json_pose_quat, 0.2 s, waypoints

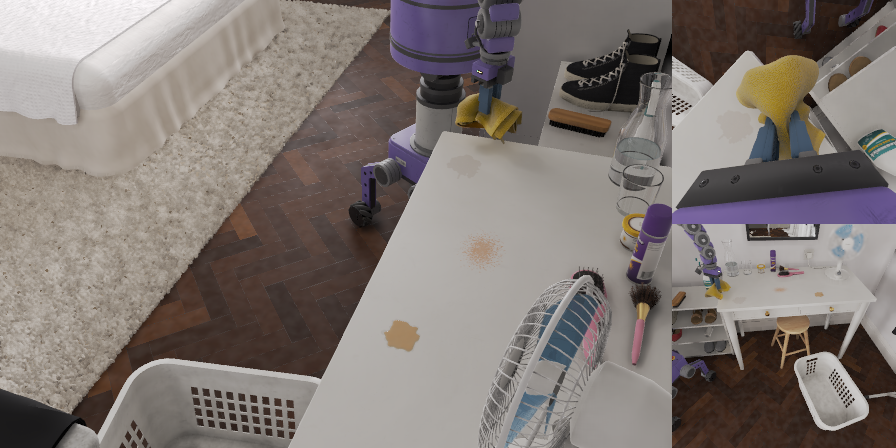R 451 -318 857, -1 0 -100, -1 100 0, 19. Base. Camera 1352 -1473 1678, -62 46 -64, 63 78 -4
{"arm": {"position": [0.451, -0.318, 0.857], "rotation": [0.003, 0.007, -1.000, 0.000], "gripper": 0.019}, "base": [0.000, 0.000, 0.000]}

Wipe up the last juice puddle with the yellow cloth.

{"arm": {"position": [0.451, -0.317, 0.856], "rotation": [0.003, -0.002, -1.000, -0.003], "gripper": 0.011}}
